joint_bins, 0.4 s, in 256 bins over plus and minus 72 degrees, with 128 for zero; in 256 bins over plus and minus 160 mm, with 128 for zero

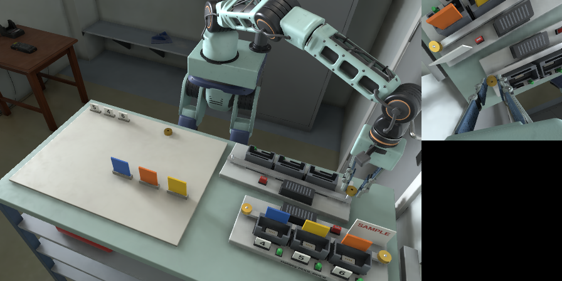R joints -36 64 36 48 -33 75 -101, 460 517 970, 0 0 -100, -26 -96 0, 27. Torso joints 405. Base. Camera 1070 284 1616, -69 -20 -70, -32 95 5

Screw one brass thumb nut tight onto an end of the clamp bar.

128 129 128 129 128 127 128 1 128 128 128 128
